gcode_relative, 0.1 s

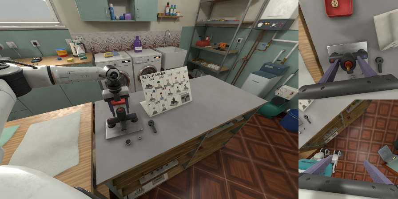R 290 -332 431, 0 0 -100, 0 -100 0, 128. L 489 361 108, 0 0 -100, 66 -75 0, 74. Base. Head 22 38. Camera 150 33 553, 73 30 -61, 38 -93 0

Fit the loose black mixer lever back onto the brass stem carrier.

T2 G91 G1 X0.0 Y0.0 Z5.9
